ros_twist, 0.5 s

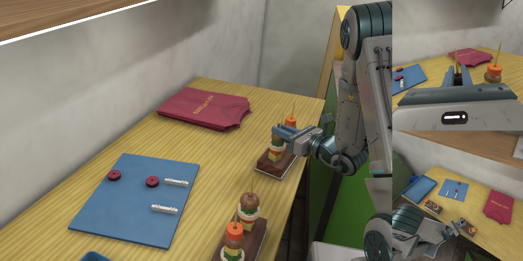R 256 -479 153, 79 -60 -7, -61 -80 0, 17. Base. Camera 312 374 657, 20 -82 -53, -97 -23 0

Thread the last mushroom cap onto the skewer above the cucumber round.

twist: {linear: {x: 0.000, y: 0.001, z: -0.016}, angular: {x: 0.00, y: 0.00, z: -0.01}}
gripper: {position: 0.017}
cmd_vel: {linear: {x: 0.000, y: 0.000}, angular: {z: 0.000}}
